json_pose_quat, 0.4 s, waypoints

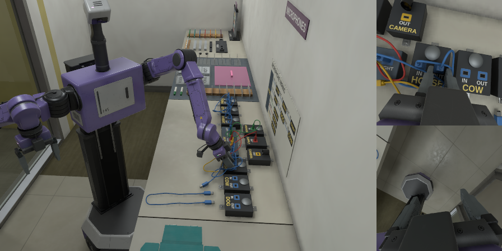R 346 -428 290, 0 0 -100, 0 -100 0, 94. L 631 257 62, 39 39 -83, 68 -74 -3, 28. Base. Camera 1266 -613 951, -61 58 -54, 69 72 0
{"right": {"position": [0.346, -0.428, 0.290], "rotation": [0.000, 1.000, 0.000, 0.001], "gripper": 0.094}, "left": {"position": [0.631, 0.257, 0.062], "rotation": [0.117, -0.893, -0.344, -0.266], "gripper": 0.028}, "base": [0.000, 0.000, 0.000]}

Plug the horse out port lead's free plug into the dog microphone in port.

{"right": {"position": [0.346, -0.429, 0.290]}, "left": {"position": [0.590, 0.230, 0.132], "rotation": [0.112, -0.898, -0.337, -0.258]}}
